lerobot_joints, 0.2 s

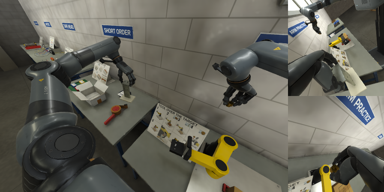R joints 101 43 -80 70 -111 100 -83, 646 -98 538, 0 0 -100, 60 -80 0, 22, tips 17 25 124, 25 63 125, 6 63 124, -14 43 57. L joints 64 92 -56 74 135 -93 -79, 520 472 516, -2 0 -100, -15 99 0, 58, tips 17 -9 124, 27 -83 125, 6 -83 125, -14 -43 56. Torso joints 827. Base. Head 35 39. Camera 121 51 853, 64 44 -62, 57 -82 0
{"right_j1.pos": 100.7, "right_j2.pos": 43.0, "right_j3.pos": -80.1, "right_j4.pos": 70.3, "right_j5.pos": -110.6, "right_j6.pos": 100.4, "right_j7.pos": -83.4, "right_grip.pos": 22, "right_thumb_x.pos": 16.7, "right_thumb_y.pos": 25.1, "right_thumb_z.pos": 123.8, "right_index_x.pos": 25.0, "right_index_y.pos": 63.5, "right_index_z.pos": 125.4, "right_middle_x.pos": 5.6, "right_middle_y.pos": 62.8, "right_middle_z.pos": 124.2, "right_ring_x.pos": -13.6, "right_ring_y.pos": 43.1, "right_ring_z.pos": 56.5, "left_j1.pos": 64.3, "left_j2.pos": 92.4, "left_j3.pos": -55.7, "left_j4.pos": 73.9, "left_j5.pos": 135.3, "left_j6.pos": -92.8, "left_j7.pos": -78.7, "left_grip.pos": 60, "left_thumb_x.pos": 17.0, "left_thumb_y.pos": -8.8, "left_thumb_z.pos": 123.6, "left_index_x.pos": 26.9, "left_index_y.pos": -83.2, "left_index_z.pos": 124.7, "left_middle_x.pos": 5.6, "left_middle_y.pos": -83.1, "left_middle_z.pos": 124.6, "left_ring_x.pos": -13.6, "left_ring_y.pos": -43.2, "left_ring_z.pos": 55.9, "t1.pos": 826.7, "forward.pos": 0.0, "left.pos": 0.0, "turn_left.pos": 0.0, "pan.pos": 34.8, "tilt.pos": 38.6}

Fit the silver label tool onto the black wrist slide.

{"right_j1.pos": 100.6, "right_j2.pos": 43.4, "right_j3.pos": -80.1, "right_j4.pos": 70.7, "right_j5.pos": -110.5, "right_j6.pos": 100.3, "right_j7.pos": -83.4, "right_grip.pos": 7, "right_thumb_x.pos": 17.8, "right_thumb_y.pos": 36.4, "right_thumb_z.pos": 121.9, "right_index_x.pos": 23.9, "right_index_y.pos": 56.0, "right_index_z.pos": 123.3, "right_middle_x.pos": 5.6, "right_middle_y.pos": 59.8, "right_middle_z.pos": 123.4, "right_ring_x.pos": -13.5, "right_ring_y.pos": 43.2, "right_ring_z.pos": 56.5, "left_j1.pos": 64.5, "left_j2.pos": 92.4, "left_j3.pos": -55.6, "left_j4.pos": 74.3, "left_j5.pos": 135.2, "left_j6.pos": -92.8, "left_j7.pos": -78.2, "left_grip.pos": 45, "left_thumb_x.pos": 19.2, "left_thumb_y.pos": -40.3, "left_thumb_z.pos": 118.3, "left_index_x.pos": 25.9, "left_index_y.pos": -67.1, "left_index_z.pos": 122.8, "left_middle_x.pos": 5.6, "left_middle_y.pos": -67.0, "left_middle_z.pos": 121.6, "left_ring_x.pos": -13.4, "left_ring_y.pos": -42.7, "left_ring_z.pos": 56.3, "t1.pos": 826.8, "forward.pos": 0.0, "left.pos": 0.0, "turn_left.pos": 3.0, "pan.pos": 34.7, "tilt.pos": 38.6}
